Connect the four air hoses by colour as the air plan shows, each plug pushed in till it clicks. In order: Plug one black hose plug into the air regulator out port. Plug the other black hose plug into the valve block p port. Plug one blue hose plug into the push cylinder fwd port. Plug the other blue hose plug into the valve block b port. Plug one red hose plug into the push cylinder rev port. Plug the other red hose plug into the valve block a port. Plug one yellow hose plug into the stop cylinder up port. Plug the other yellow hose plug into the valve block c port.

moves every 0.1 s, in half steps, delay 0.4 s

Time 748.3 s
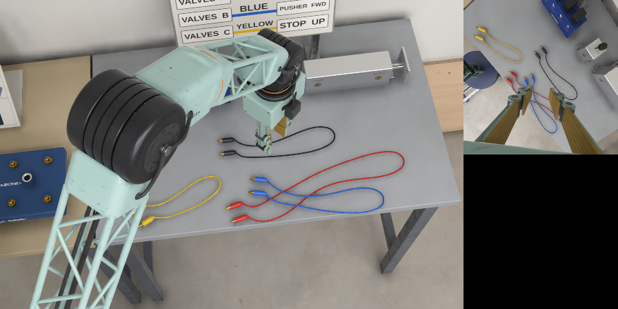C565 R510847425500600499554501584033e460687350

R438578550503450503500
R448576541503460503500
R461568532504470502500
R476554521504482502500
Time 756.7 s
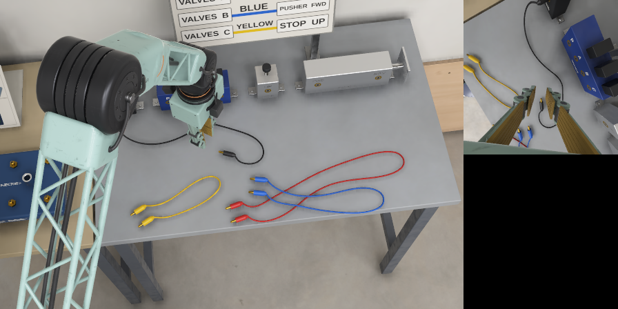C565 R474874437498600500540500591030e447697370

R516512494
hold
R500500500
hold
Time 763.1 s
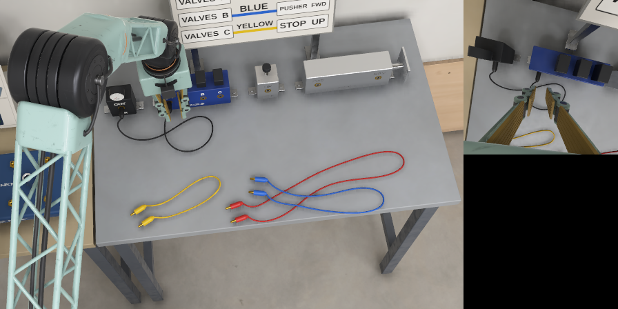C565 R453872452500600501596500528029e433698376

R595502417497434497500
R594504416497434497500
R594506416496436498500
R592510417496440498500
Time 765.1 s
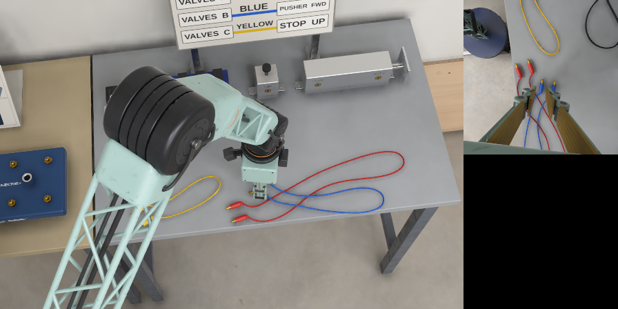C565 R506882405500600500512500599020e471696355

R500510500
R500504500501498499480
hold
R500500500500500500500
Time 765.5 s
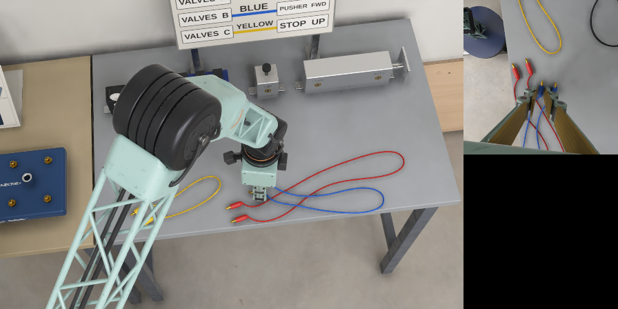C565 R506887405499600500512500599020e472699358

hold
hold
hold
hold
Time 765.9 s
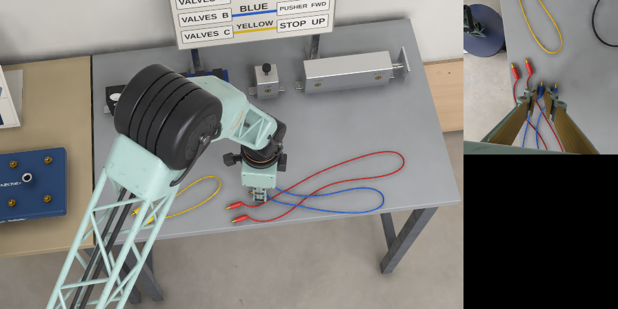C565 R506888405500600500512500599020e472700358

hold
R500496500
R503478503
R507458510500504500500
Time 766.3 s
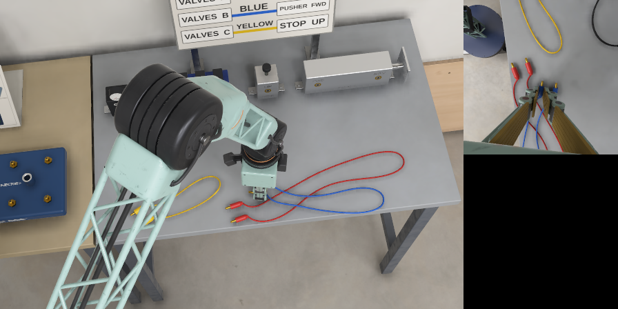C565 R506888405500600500512500599012e473700358

R522442531500518500500
R539442556500534500500
R557456578499548501500
R567474590499556501500
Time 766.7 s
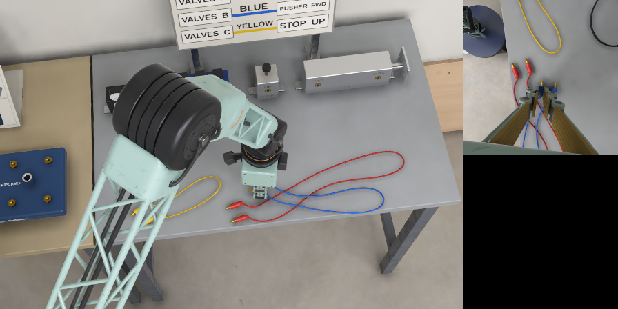C565 R506883406500600500513500599012e471697356

R574490597500562500500
R573496599503566497500
R573498599504566496500
R573500599503568495500
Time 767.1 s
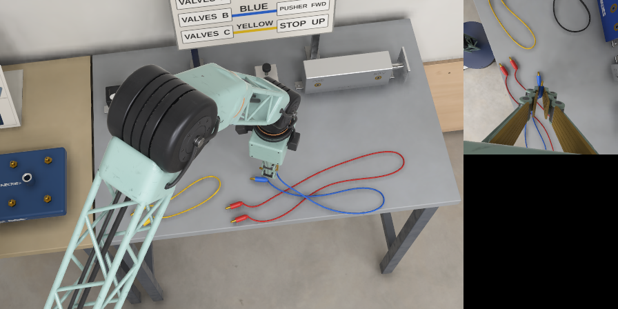C565 R516874420499600499542501591012e472699358

R574500597503568497500
R573502599504564496500
R570504599504558496500
R560512597504552496500
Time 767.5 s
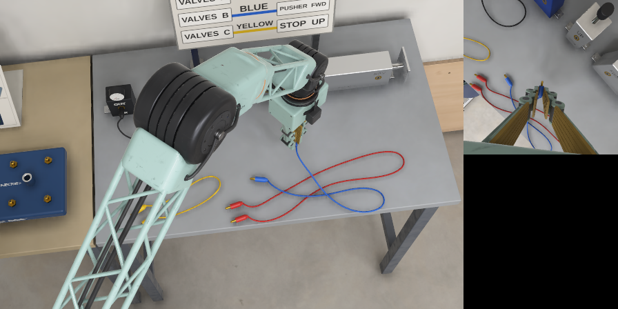C565 R531872440499600498579502561012e479713367

R544520584504540496500
R527528569504528496500
R512528549504514496500
R502524533
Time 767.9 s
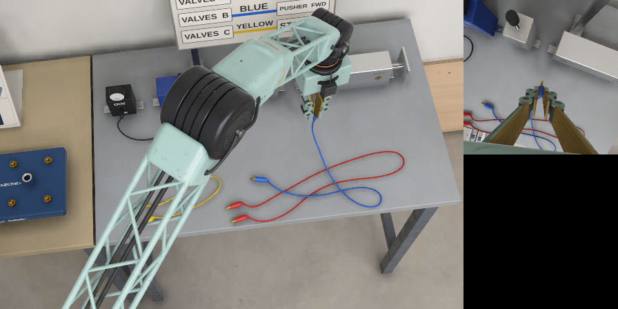C565 R545873459498600498597502524012e486731377

R499514517
hold
R500502500
hold
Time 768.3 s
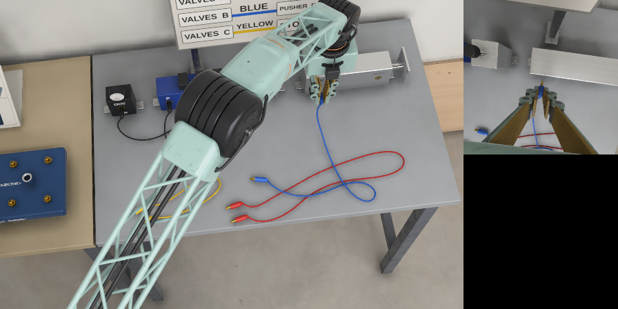C565 R548877470499600499599501511012e487743383

hold
R500500506
R499500514
R499502520
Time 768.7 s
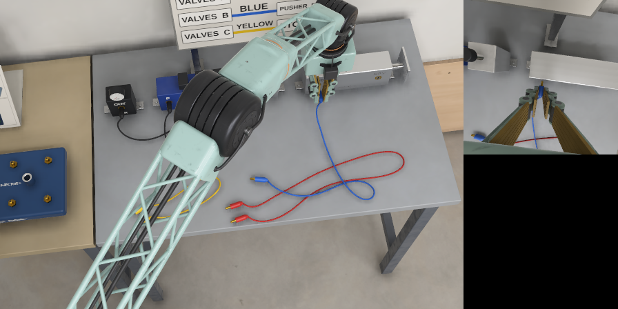C565 R548878471500600500599500511012e487743383

R497502521
R497502521
R497500521
R497500524
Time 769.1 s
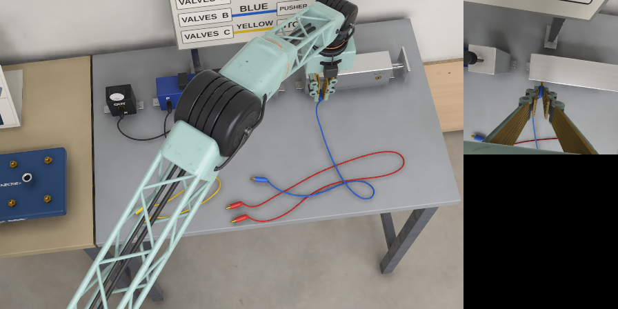C565 R548878473500600500599500511012e487745384

R497502521
R499502520
R499502514
R500502503
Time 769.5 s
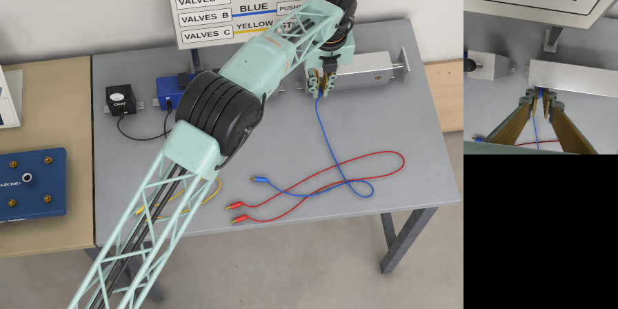C565 R548878476500600498599501511012e487749386

R500500494
hold
R499500496
hold
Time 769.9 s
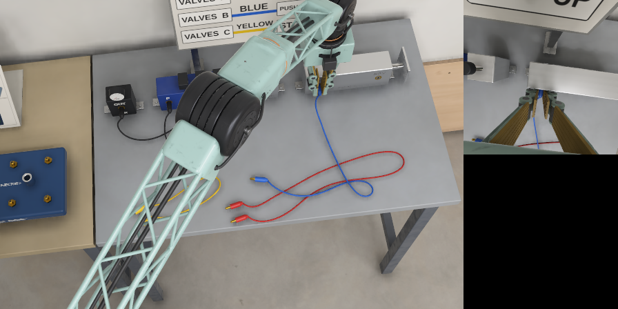C565 R547878477500600499599500511012e487749387

hold
R497500500500500500517
R499500501
hold
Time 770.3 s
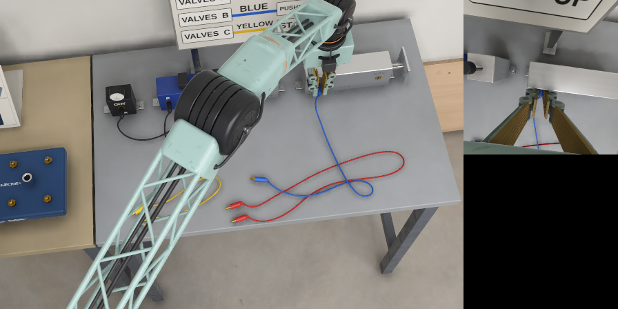C565 R547878477500600500599500511012e486748386

hold
R499498499
R500492497
R500476492
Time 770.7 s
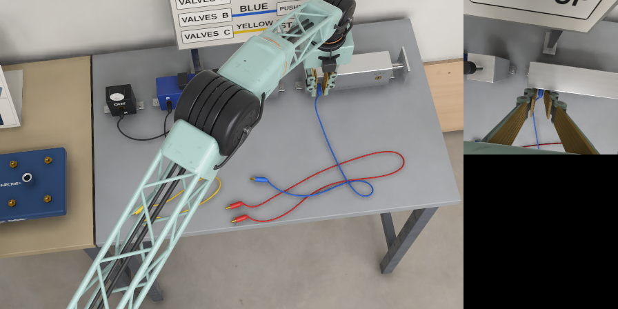C565 R547878477500600501599500511030e486748386

R498462480500498500500
R483466448500484500500
R463482417499466501500
R443494398499448501500
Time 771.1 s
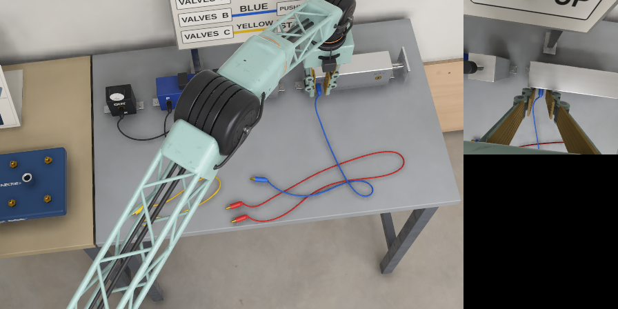C565 R547877476500600500599500511030e486746385

R432496397499436501500
R426500397497428500500
R426500400496424501500
R426504400494422503500
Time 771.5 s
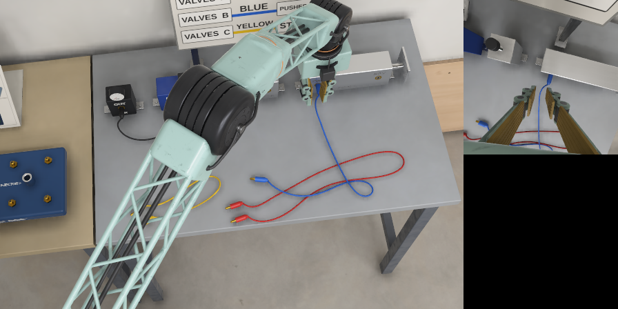C565 R541872462500600501595499532030e483728377

R427504401494422503500
R427510401494426503500
R430514404494434503500
R442522418494446503500
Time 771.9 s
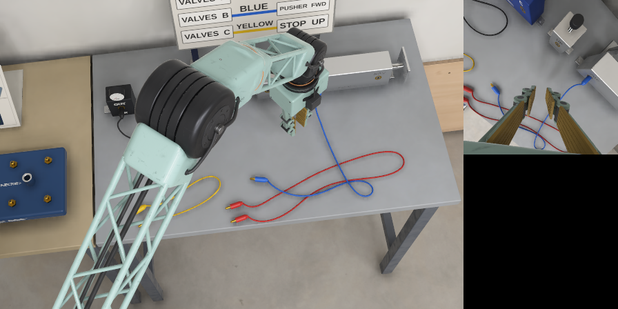C565 R526872441501600502565497576030e475709366

R453526432496460504500
R467524454496476504500
R479520471496488504500
R491512487
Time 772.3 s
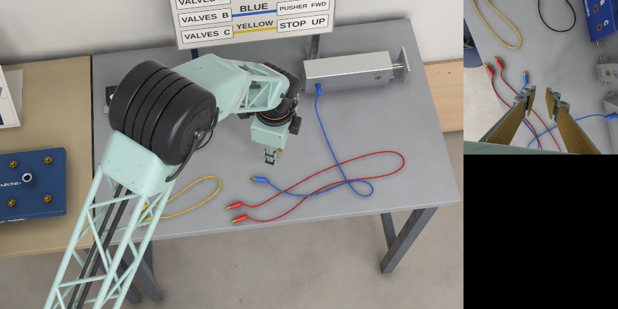C565 R512875421502600502524498597030e469698359

hold
hold
hold
R500514500
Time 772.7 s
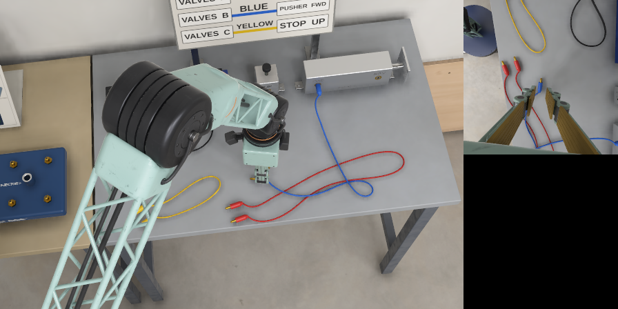C565 R507879414500600501512499599030e469697358

R500526500
R499536501500498500500
R499534501
R500528500
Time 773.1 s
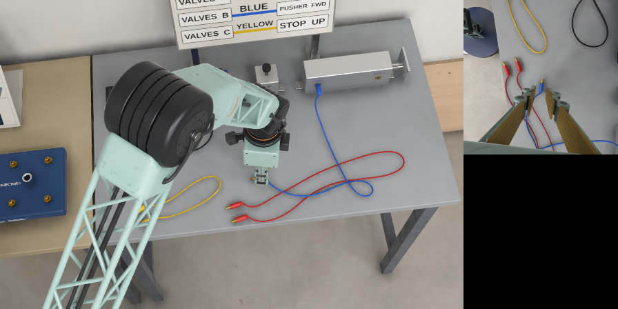C565 R507880414500600500512500599030e470698359

R501522501501500499470
R500510500
hold
hold
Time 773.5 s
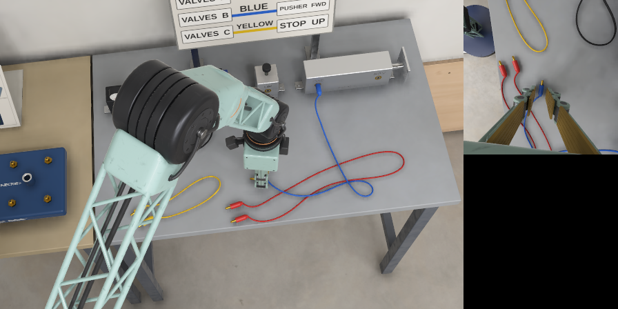C565 R507887414499600500511500599030e472703362

hold
hold
R500496500
R498480504500502500500
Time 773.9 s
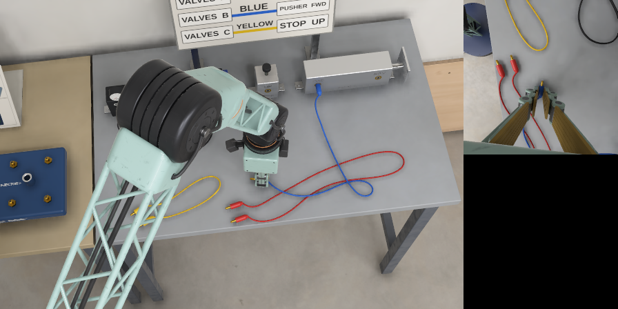C565 R507888414500600500511500599012e472703363

R492460510500506500500
R474442528499524501500
R453440550499544501500
R438454566497558500500
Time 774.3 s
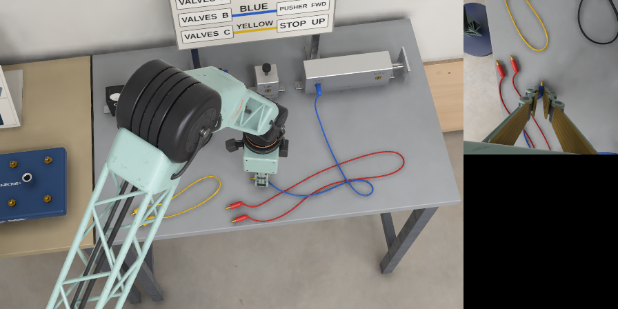C565 R507887415500600501512499599012e471702362

R431472573497566500500
R431490576500570500500
R432496574501570501500
R432498571504570502500
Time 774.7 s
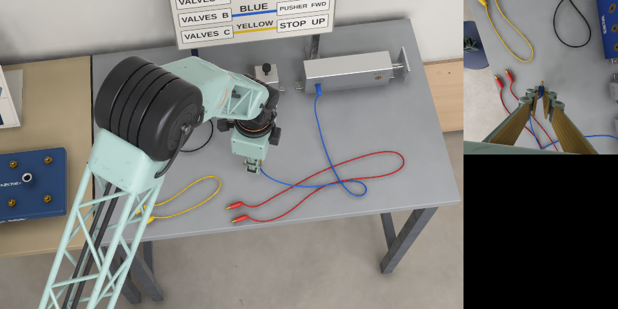C565 R499876423500600500538500593012e462697362

R432496571504570502500
R432498577504568502500
R432504580501566501500
R443514578501556501500
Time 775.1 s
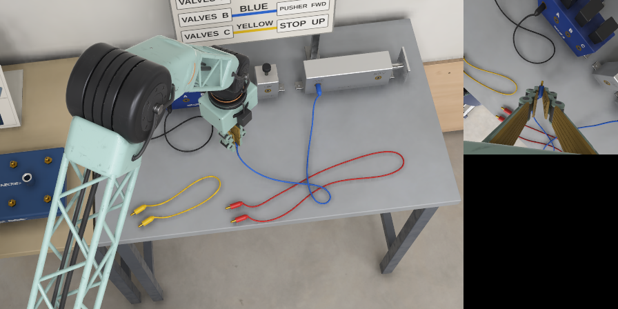C565 R485874438501600499578500563012e452699370

R458522567503542503500
R478524550504522502500
R491522535504508502500
R499514520
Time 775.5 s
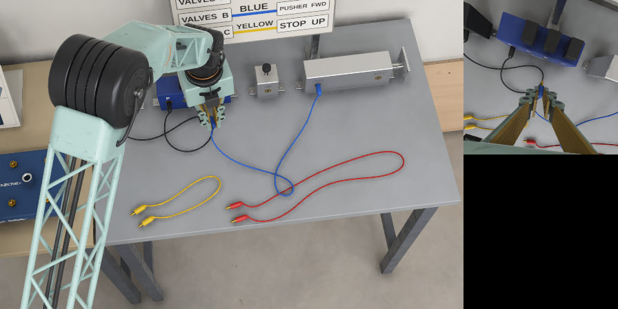C565 R471875454501600498598499521012e444705378

hold
R500502500503500500500
hold
R500500500
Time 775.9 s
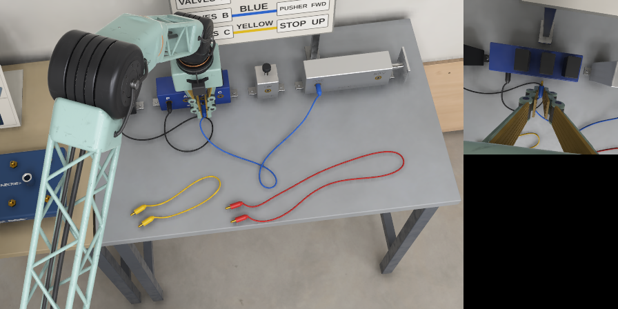C565 R468879462500600499599500511012e442711384

R500498506
R499500511
R499500517
R499500520
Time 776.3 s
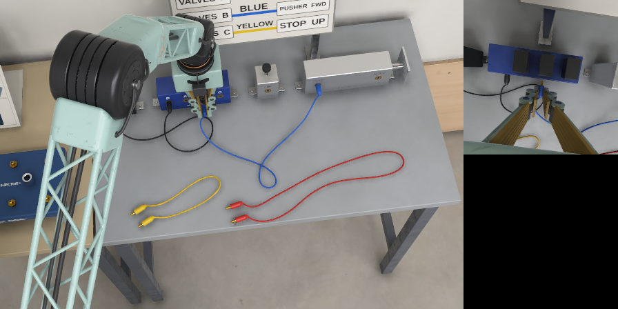C565 R468879462500600500599500511012e442710383

R499500520
R497500521503500500500
R499500523
R497500521
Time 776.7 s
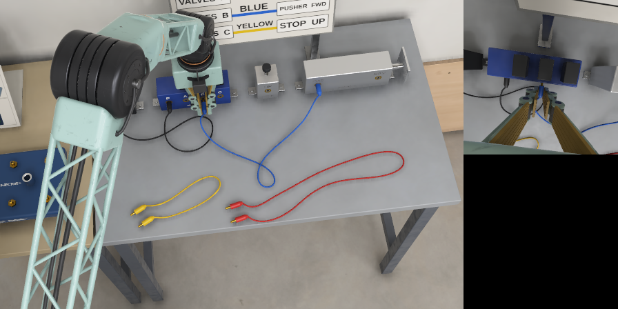C565 R468879465500600499599500511012e442712385

R499500520
hold
R500500506
R500500497
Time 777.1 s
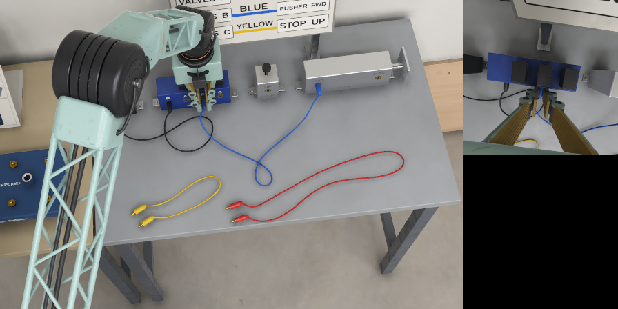C565 R468879467500600498599500511012e442714386

R500500494
hold
hold
R499500499497500500518
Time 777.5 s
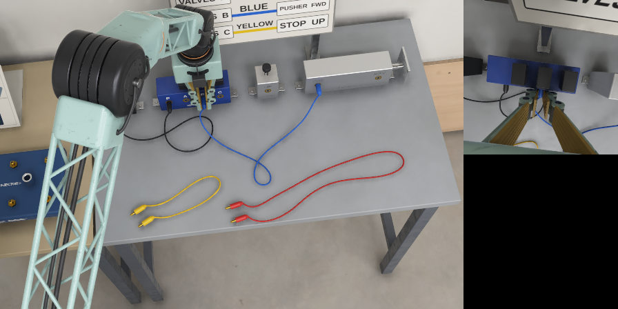C565 R468879468500600500599500511012e442713386

R499500501
R500500503500500500500
R500500500
R500498497
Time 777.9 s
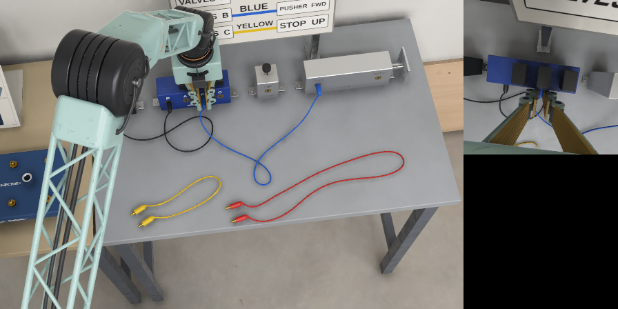C565 R468879468500600500599500511014e442713386

R500492497
R502476490
R504460478500496500500
R513462443500478500500
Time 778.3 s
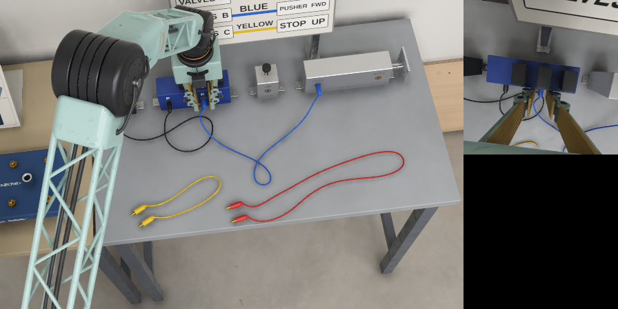C565 R468879468500600500599500511030e442713386

R525476408500458500500
R534492386499440501500
R536498384499430501500
R535502393497426500500
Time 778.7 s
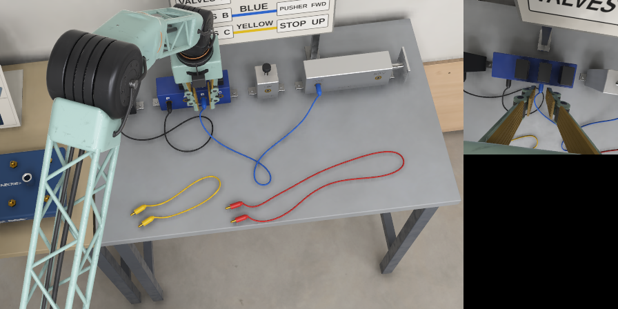C565 R469873462500600500599499517030e442707381

R534504400496426498500
R533502405496426498500
R532502410494426500500
R532502407494426500500
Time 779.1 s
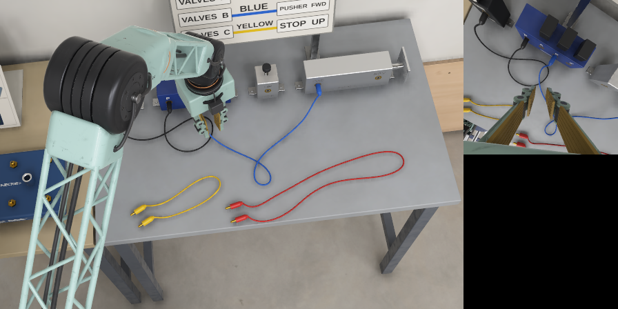C565 R476872440500600502580499559030e447696369

R532504407496428498500
R531506403497428500500
R532510401497430500500
R534514403496432498500
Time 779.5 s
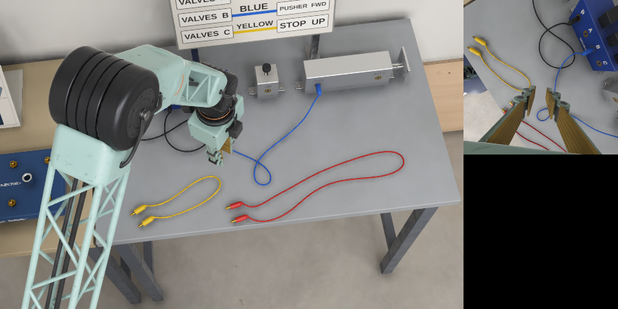C565 R483872421500600501539499592030e452690360

R530520408496442498500
R525524423496456498500
R519524443497474500500
R510520464497486500500
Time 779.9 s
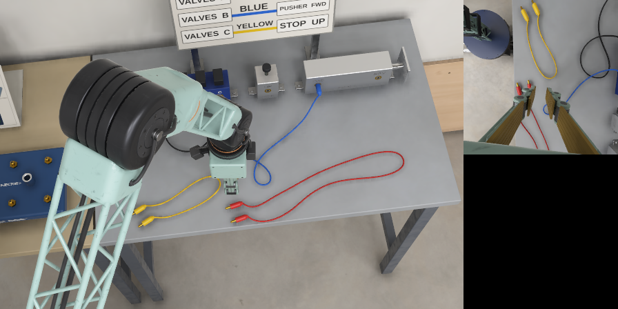C565 R489874401500600502489498599030e459686351

R505512485496494498500
hold
hold
hold
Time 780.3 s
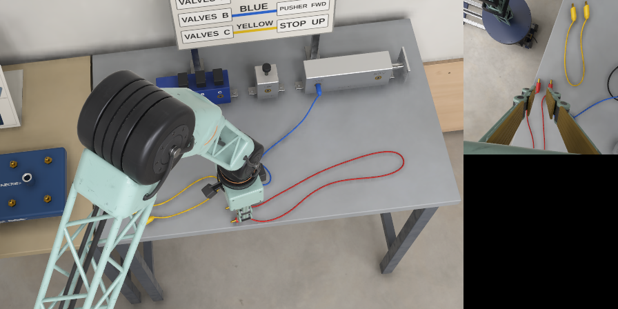C565 R493879388499600502467498594030e465687347

R500512500
R500524500
R501534501
R499532501
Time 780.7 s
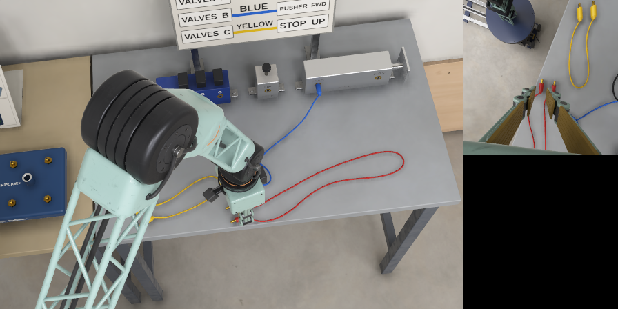C565 R494879388500600500466500594030e465687348

R499526501
R500518500500500500470
R500508500
hold
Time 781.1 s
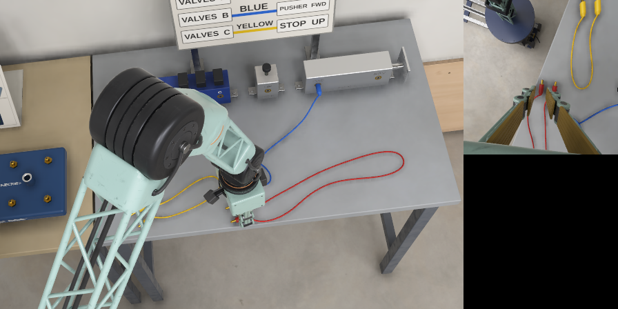C565 R494885388500600500466500594030e467691352

hold
hold
hold
R500498500
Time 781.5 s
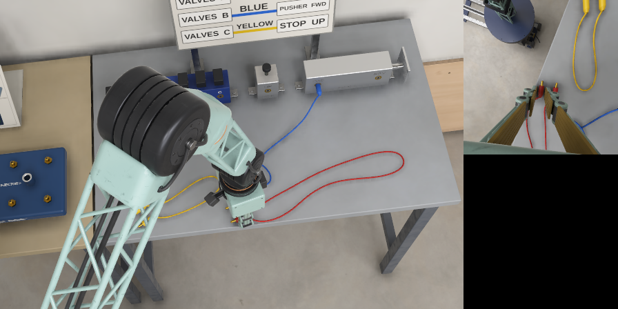C565 R494888388500600500466500594013e468693353

R504480502
R511458509501504501500
R531442526503514500500
R554442545504526502500
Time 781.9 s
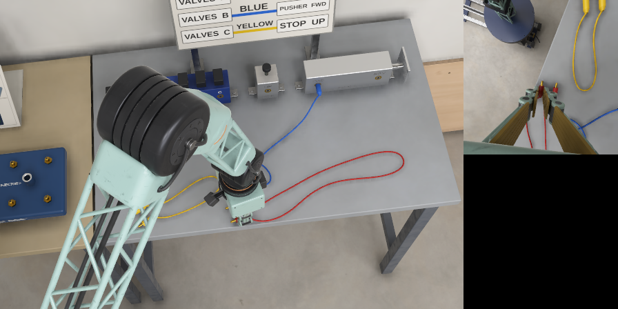C565 R494887388500600500466500594012e468693353

R576458564504534502500
R590476573504540502500
R595492579507546499500
R598498579509550498500
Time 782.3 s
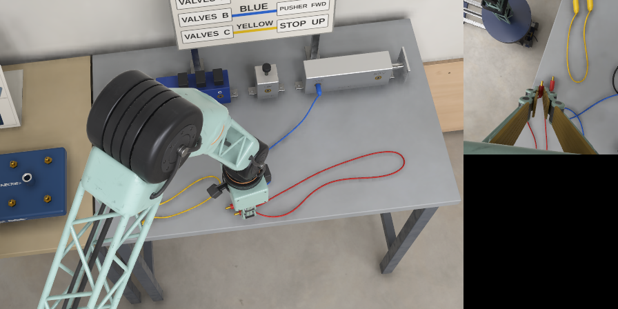C565 R499877393500600502475499597012e467688348

R598500579512552495500
R596500580512554495500
R596500580510556493500
R595498579512556492500
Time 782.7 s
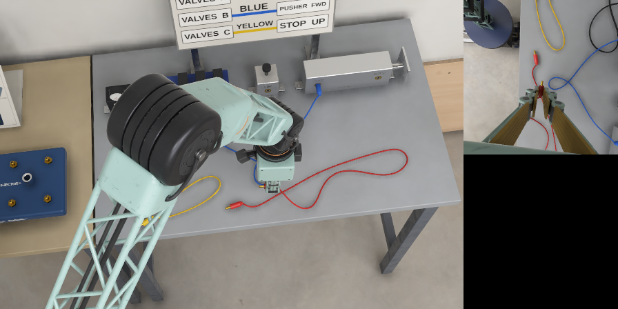C565 R518874408499600504506497600012e474694350

R598500579510556491500
R598498579510558491500
R598500579509558489500
R596500577509556489500
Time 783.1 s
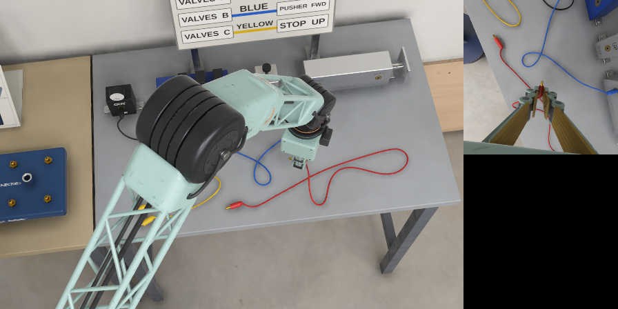C565 R537873424503600508544492590012e482704355

R596500580508556488500
R598502579508554488500
R596502580505550488500
R596502580505548488500
